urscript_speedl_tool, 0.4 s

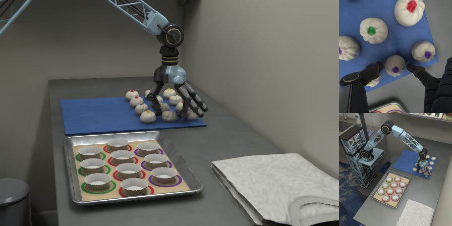R 16 477 1538, 3 100 0, 97 -3 -26, 59, tips 0 -43 176, 30 124 158, 0 39 178, -30 120 161. Base. Camera 523, 1 30 95, 100 -3 0

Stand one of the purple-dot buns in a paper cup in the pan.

speedl(in_tool([0.001, 0.000, 0.005, 0.00, 0.00, 0.00]), a=5)
rq_move(161)
set_thumb([0.000, 0.005, -0.001])
set_index([0.000, -0.003, -0.001])
set_middle([0.000, -0.008, 0.000])
set_ring([0.000, -0.002, 0.002])
set_base([0.000, 0.000, 0.000])
